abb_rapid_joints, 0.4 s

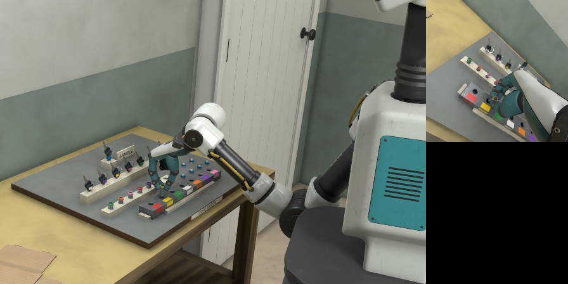R joints 23 8 106 0 -90 12, 528 -292 83, 0 0 -100, 98 -21 0, 6, tips 15 36 124, 24 56 125, 6 57 125, -10 41 59, -22 41 54. Torso joints 342. Base. Camera 79 1024 773, 23 -90 -38, -96 -28 9
MoveAbsJ [22.9,8.2,106.0,0.4,-90.5,12.1], vmax, fine, tool0;
g_MoveTo 5.7;
Set_thumb [15.4,35.7,123.8];
Set_index [24.0,55.8,125.4];
Set_middle [6.1,56.9,125.1];
Set_ring [-9.9,41.5,59.4];
Set_little [-21.8,40.9,53.7];
Set_torso [341.5];
Set_base [0.0,0.0,0.0];

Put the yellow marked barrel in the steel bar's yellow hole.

MoveAbsJ [22.0,8.3,105.5,0.4,-89.0,12.3], vmax, fine, tool0;
g_MoveTo 0.0;
Set_thumb [16.1,41.3,121.9];
Set_index [23.2,52.7,124.3];
Set_middle [6.1,54.6,124.1];
Set_ring [-9.9,41.6,59.3];
Set_little [-21.1,40.1,54.4];
